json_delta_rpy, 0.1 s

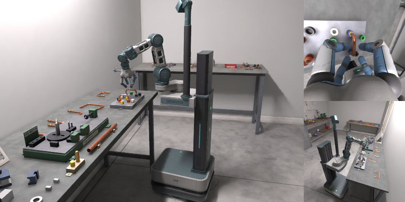R 404 218 138, 7 -39 -92, -59 -76 28, 43, tips 0 -31 157, 30 0 157, 0 31 157, -30 0 157. Base. Camera -563 1973 606, 38 -88 -29, -92 -40 -2

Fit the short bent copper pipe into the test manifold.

{"arm": {"grip": 0.23}}
